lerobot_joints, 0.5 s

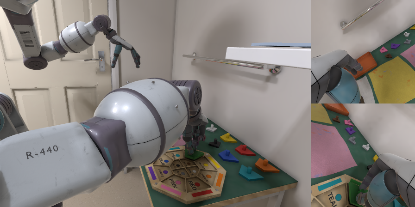R joints 26 39 -39 107 33 -56 8, 595 -154 786, 5 -4 -100, 83 56 2, 0, tips 23 44 153, 25 72 155, 9 56 79. L joints -10 45 23 137 44 -83 19, 435 416 1015, 0 0 -100, -100 0 0, 119, tips 21 14 152, 30 -130 154, 6 -130 154. Torso joints 558. Base. Camera 301 -633 1128, 28 91 -31, 96 -29 3
{"right_j1.pos": 25.8, "right_j2.pos": 39.4, "right_j3.pos": -39.1, "right_j4.pos": 106.6, "right_j5.pos": 32.5, "right_j6.pos": -55.7, "right_j7.pos": 7.9, "right_grip.pos": 0, "right_thumb_x.pos": 23.1, "right_thumb_y.pos": 44.0, "right_thumb_z.pos": 153.0, "right_index_x.pos": 24.8, "right_index_y.pos": 72.0, "right_index_z.pos": 154.6, "right_middle_x.pos": 8.9, "right_middle_y.pos": 56.1, "right_middle_z.pos": 78.9, "left_j1.pos": -9.5, "left_j2.pos": 44.6, "left_j3.pos": 23.0, "left_j4.pos": 137.4, "left_j5.pos": 43.7, "left_j6.pos": -83.2, "left_j7.pos": 19.3, "left_grip.pos": 100, "left_thumb_x.pos": 21.4, "left_thumb_y.pos": 13.5, "left_thumb_z.pos": 151.9, "left_index_x.pos": 29.9, "left_index_y.pos": -129.6, "left_index_z.pos": 153.6, "left_middle_x.pos": 5.8, "left_middle_y.pos": -130.1, "left_middle_z.pos": 154.5, "t1.pos": 558.0, "forward.pos": 0.0, "left.pos": 0.0, "turn_left.pos": 0.0}

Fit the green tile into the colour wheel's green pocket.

{"right_j1.pos": 27.0, "right_j2.pos": 39.4, "right_j3.pos": -40.2, "right_j4.pos": 105.5, "right_j5.pos": 34.4, "right_j6.pos": -56.4, "right_j7.pos": 5.8, "right_grip.pos": 0, "right_thumb_x.pos": 25.1, "right_thumb_y.pos": 54.7, "right_thumb_z.pos": 149.6, "right_index_x.pos": 26.1, "right_index_y.pos": 62.0, "right_index_z.pos": 151.5, "right_middle_x.pos": 8.8, "right_middle_y.pos": 55.8, "right_middle_z.pos": 79.6, "left_j1.pos": -9.5, "left_j2.pos": 44.6, "left_j3.pos": 23.0, "left_j4.pos": 137.4, "left_j5.pos": 43.7, "left_j6.pos": -83.2, "left_j7.pos": 19.3, "left_grip.pos": 100, "left_thumb_x.pos": 21.4, "left_thumb_y.pos": 13.5, "left_thumb_z.pos": 151.9, "left_index_x.pos": 29.9, "left_index_y.pos": -129.6, "left_index_z.pos": 153.6, "left_middle_x.pos": 5.8, "left_middle_y.pos": -130.1, "left_middle_z.pos": 154.5, "t1.pos": 558.0, "forward.pos": 0.2, "left.pos": -0.1, "turn_left.pos": 0.0}
